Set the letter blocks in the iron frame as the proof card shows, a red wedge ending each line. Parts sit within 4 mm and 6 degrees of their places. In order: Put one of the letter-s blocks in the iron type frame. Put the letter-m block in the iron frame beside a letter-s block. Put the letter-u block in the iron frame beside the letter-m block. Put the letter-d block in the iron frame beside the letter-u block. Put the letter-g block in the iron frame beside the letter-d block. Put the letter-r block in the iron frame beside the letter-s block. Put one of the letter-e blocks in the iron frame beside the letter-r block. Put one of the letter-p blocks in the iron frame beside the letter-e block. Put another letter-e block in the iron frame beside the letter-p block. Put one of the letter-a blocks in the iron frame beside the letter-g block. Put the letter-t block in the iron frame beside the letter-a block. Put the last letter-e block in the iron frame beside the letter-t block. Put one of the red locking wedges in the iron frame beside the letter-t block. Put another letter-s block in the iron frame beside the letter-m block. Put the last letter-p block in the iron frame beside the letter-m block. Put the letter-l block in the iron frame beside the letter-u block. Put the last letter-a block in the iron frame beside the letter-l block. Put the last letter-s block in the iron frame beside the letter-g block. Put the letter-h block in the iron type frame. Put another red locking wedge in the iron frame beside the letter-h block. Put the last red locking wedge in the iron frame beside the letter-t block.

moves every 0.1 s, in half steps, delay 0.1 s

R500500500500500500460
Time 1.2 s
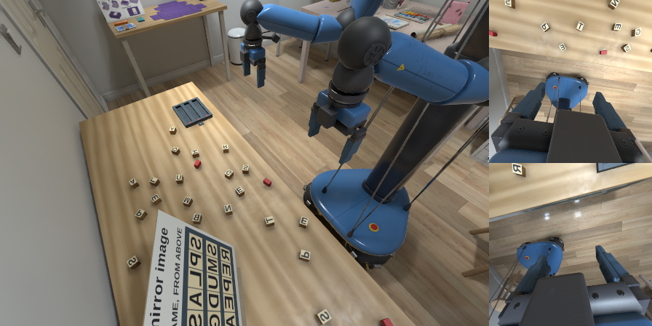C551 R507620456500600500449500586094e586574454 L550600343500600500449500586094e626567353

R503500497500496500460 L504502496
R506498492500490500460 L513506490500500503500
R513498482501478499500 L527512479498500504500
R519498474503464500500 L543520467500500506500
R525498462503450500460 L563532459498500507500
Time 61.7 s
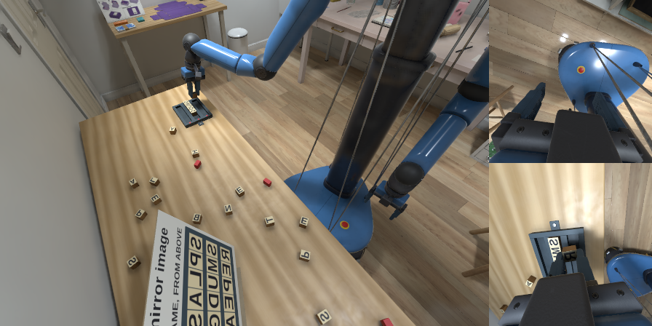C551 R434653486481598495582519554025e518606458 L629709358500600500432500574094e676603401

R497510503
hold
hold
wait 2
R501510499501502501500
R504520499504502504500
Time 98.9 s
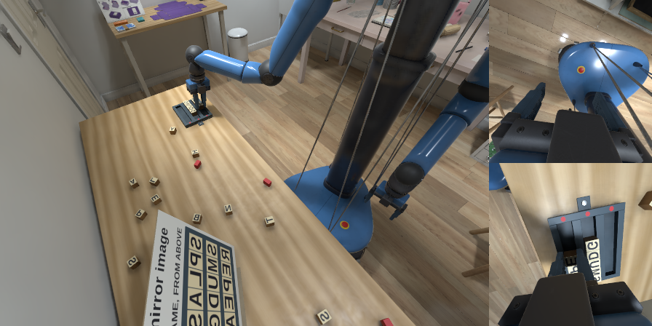C551 R443661473494600495416493447025e522609452 L629709358500600500432500574094e676603401

R496508504509500486500
R496504504
hold
R501500501500500500500
hold
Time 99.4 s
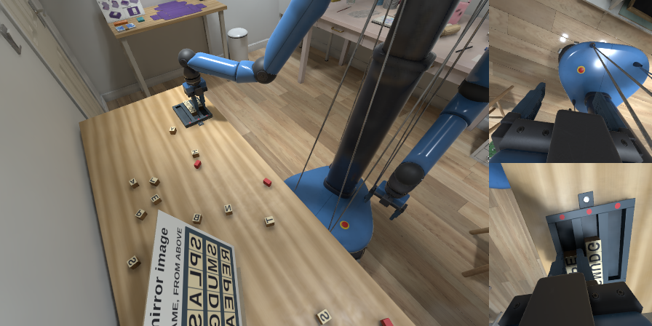C551 R442662473500600499415500447025e518608452 L629709358500600500432500574094e676603401

hold
R500500500500500500510
R500500500500500500508
hold
hold
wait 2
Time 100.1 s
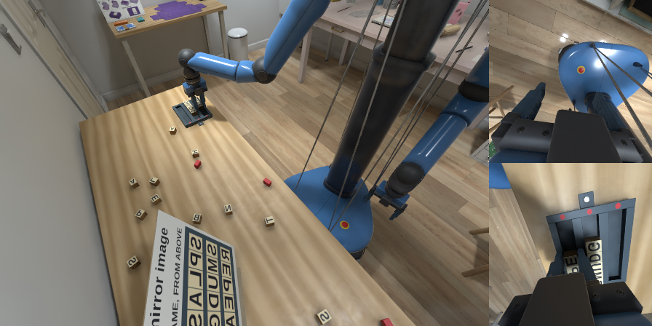C551 R442662473501600499415500447033e518608452 L629709358500600500432500574094e676603401

R500494500
R500480500
R497466497500504500500
R494456494500510500500
R490460487500524500505
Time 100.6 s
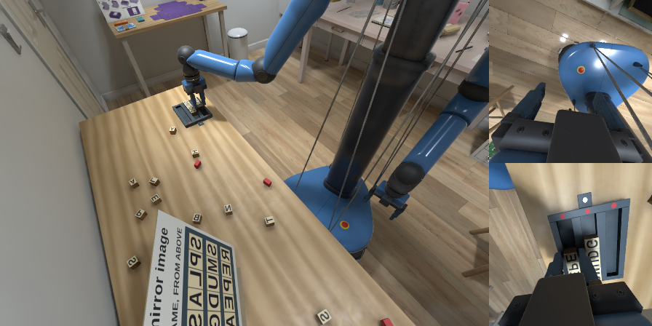C551 R442657473501600499414500449033e517607452 L629709358500600500432500574094e676603401

R484478477500540500500
R478494466501554499500
R473498460501566499500
R470498457500574500500
R471500455500576500500
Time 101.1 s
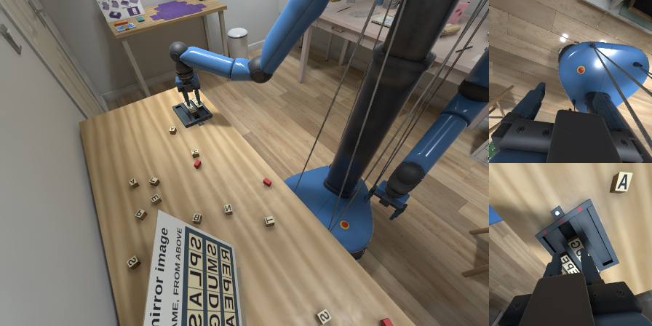C551 R436652465501600500400501495038e512605449 L629709358500600500432500574094e676603401

R471500455500576500500
R471498455501576501500
R471500455501576499500
R470500457500576500500
R471500455501576501500
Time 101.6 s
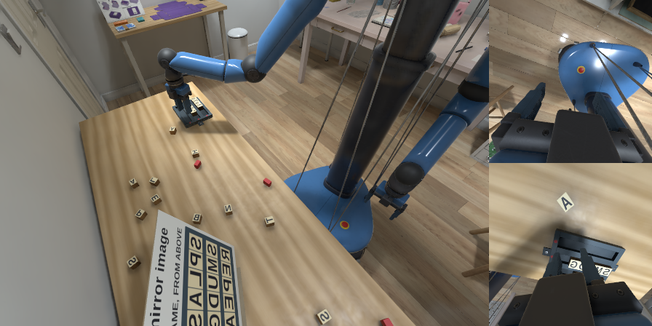C551 R428653452501600500423501563038e506601445 L629709358500600500432500574094e676603401

R470500454500576500500
R470498457500576500500
R473498457500574500500
R477500461501564501500
R479500470501552501500
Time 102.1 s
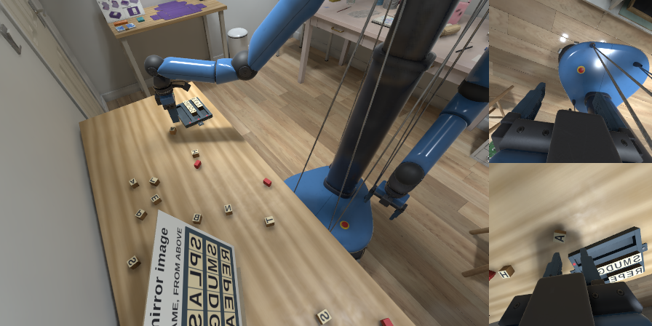C551 R420653440501600500483500599038e499595440 L629709358500600500432500574094e676603401

R486502480500536500500
R493506490499518501500
R499506496499506501500
R500504500500502500500
hold
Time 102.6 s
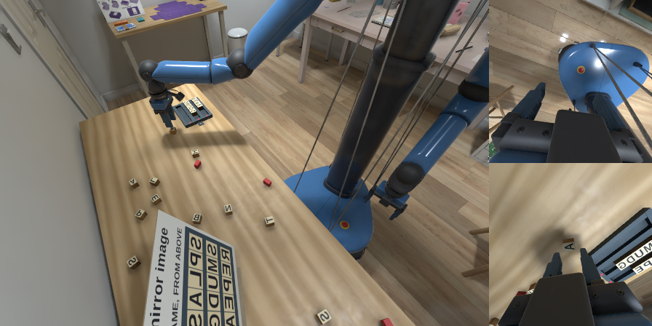C551 R417654436500600500506500600038e497593438 L629709358500600500432500574094e676603401

hold
hold
hold
R500510497
R500522497
R500530497
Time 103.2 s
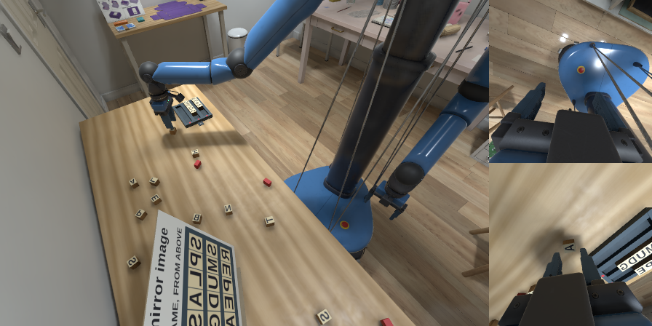C551 R417657436501600500506500600038e496593438 L629709358500600500432500574094e676603401

R500534497499502501500
R500530497
R500522500
R500512500
hold
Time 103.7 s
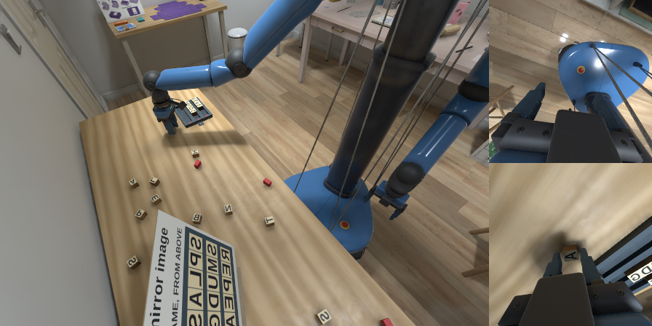C551 R417664435500600500507500600038e496593438 L629709358500600500432500574094e676603401

hold
R500498500500500500477
hold
hold
hold
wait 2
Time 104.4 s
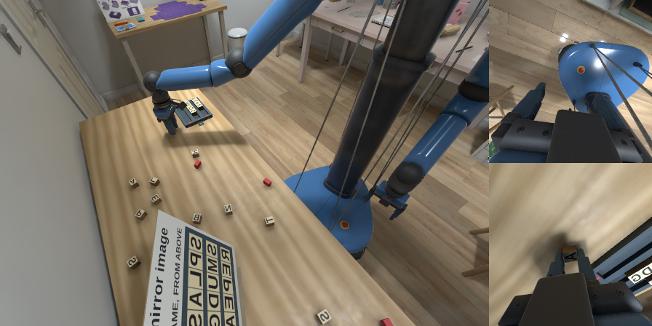C551 R417664435500600500507500600025e496592438 L629709358500600500432500574094e676603401

hold
hold
R500486500
R501470501
R508454509500506500500
R518446519499514501500
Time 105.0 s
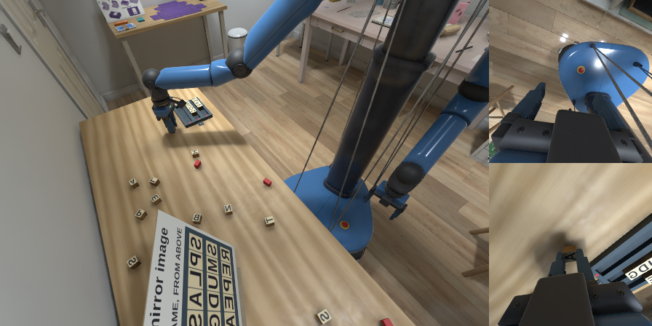C551 R417659436500600500508500600025e498594438 L629709358500600500432500574094e676603401

R532460536496530504500
R547480555494544506500
R563494572491558508500
R573498582488568508500
R576500585487570507500
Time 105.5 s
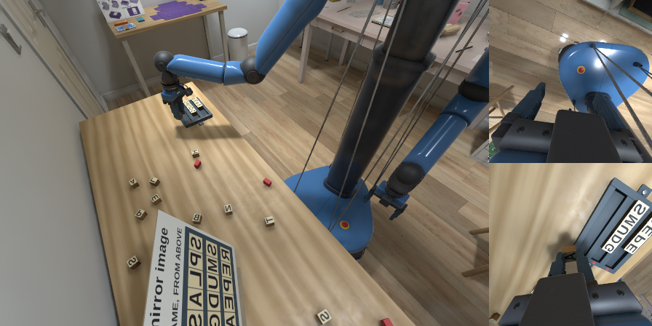C551 R430652450492600495546508589025e515607446 L629709358500600500432500574094e676603401

R570502579486564505500
R556506565489552505500
R541508546491538503500
R523514527494524500500
R511516514
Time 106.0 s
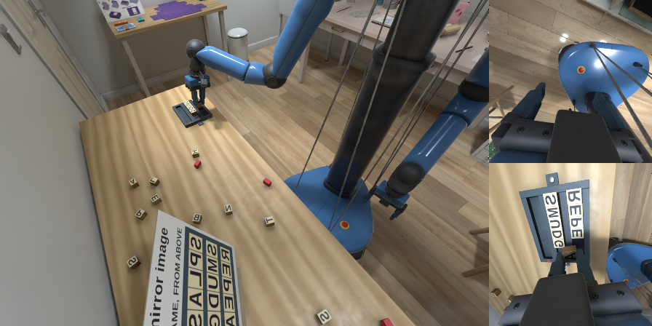C551 R445653467484598490581519555025e529613450 L629709358500600500432500574094e676603401

R504510504500504500500
hold
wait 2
R500500500
hold
hold
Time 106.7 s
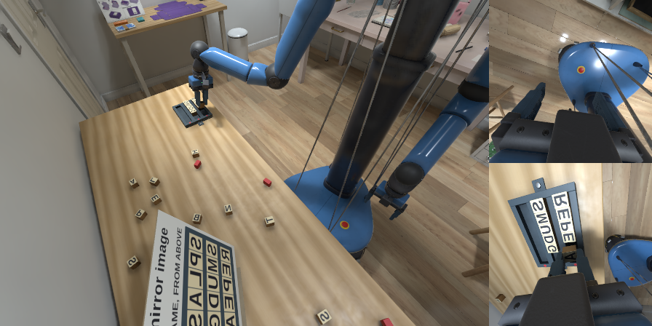C551 R446655468484598490583519552025e530613450 L629709358500600500432500574094e676603401

hold
R499510499503498500500
R499520499
R501520499
R501516499
R501510501
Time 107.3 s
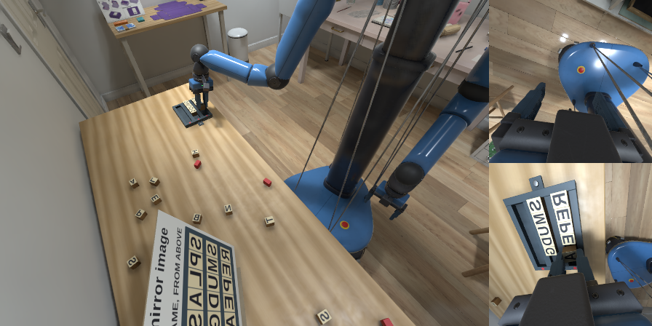C551 R446658468484598491583518553025e531613449 L629709358500600500432500574094e676603401

R501504501501500499500
R500504500506500494500
R497508500509500486500
R496512501513500479500
R496512501515500478500
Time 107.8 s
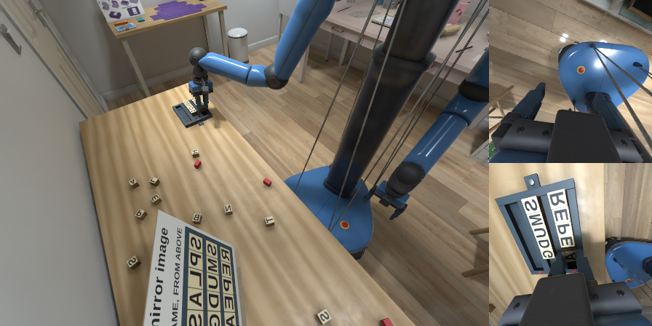C551 R446661468491600496584509554025e526611449 L629709358500600500432500574094e676603401

R497508503509500486500
R497502503
R498502504
hold
hold
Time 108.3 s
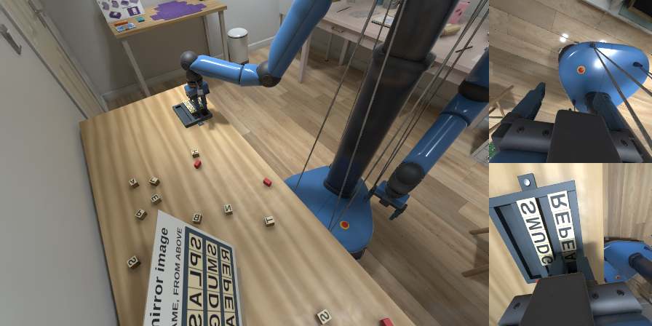C551 R445662469500600502584499554025e522610449 L629709358500600500432500574094e676603401

hold
R500502500500500500510
R500502500500500500508
hold
hold
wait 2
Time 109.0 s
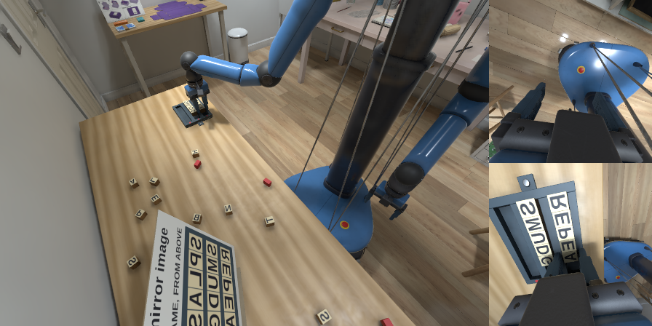C551 R445662469500600501584499554033e522610449 L629709358500600500432500574094e676603401

R500490500
R500478500
R503464494501498501500
R507452485501492504500
R516458465503480506505
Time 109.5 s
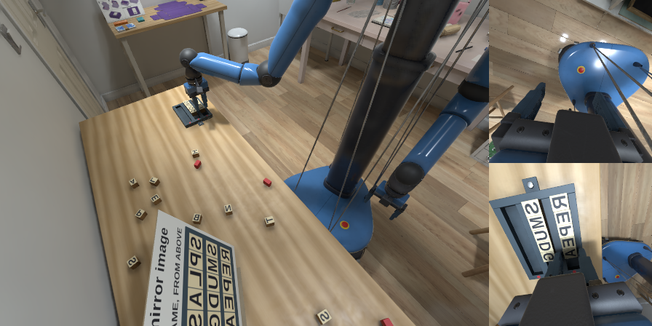C551 R445657468499600502583500556033e523610448 L629709358500600500432500574094e676603401

R527478441503466509500
R537494417503454509500
R548498399503444509500
R554500391504438507500
R555502387503436506500
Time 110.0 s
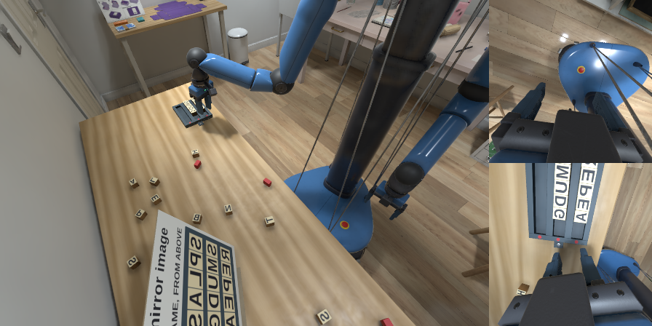C551 R455652447489599503554503584038e540616441 L629709358500600500432500574094e676603401

R554502385503436506500
R555502384503436506500
R556502385501436504500
R556500385500434503500
R555500384501434501500
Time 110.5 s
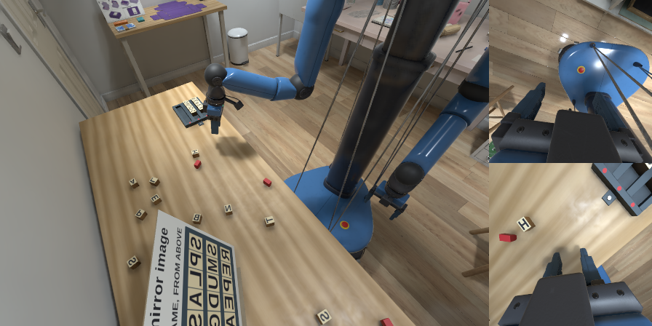C551 R471652415484599498495501600038e554618438 L629709358500600500432500574094e676603401

R558502384501436501500
R558502384500436500500
R557500383501436499500
R557500383504436499500
R558502384504436499500
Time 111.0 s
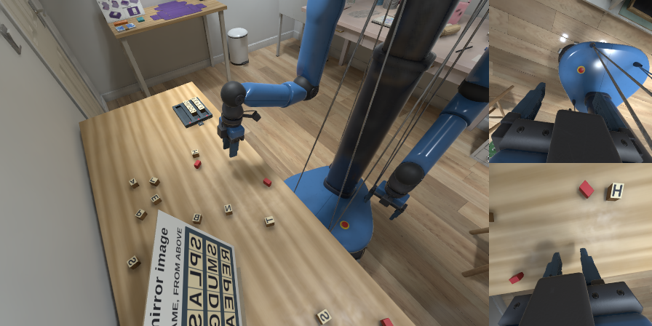C551 R486652383486599492437498578038e554618435 L629709358500600500432500574094e676603401

R559502385503436497500
R558500387504436496500
R558500387506436497500
R559500385509434497500
R558500387510436496500
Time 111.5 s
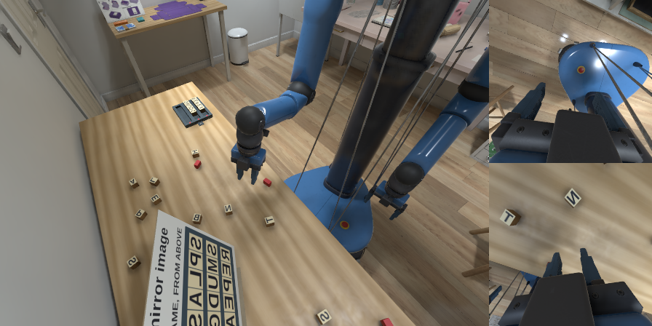C551 R503653352493599491404496527038e547615420 L629709358500600500432500574094e676603401

R555500392510440496500
R547500408507446496500
R537500426507458496500
R525504451507472496500
R513508473503486497500
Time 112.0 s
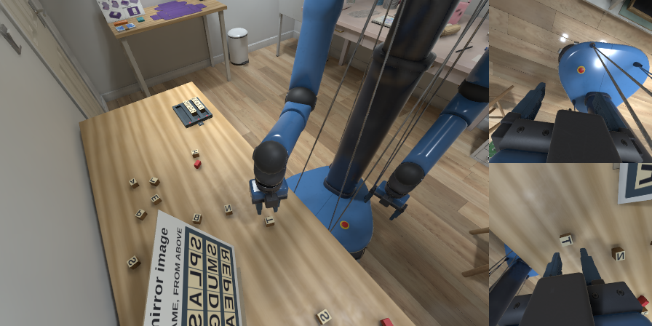C551 R516653327499600499402499478038e544608400 L629709358500600500432500574094e676603401

R504508490501494499500
R501504499
hold
R500500500
hold
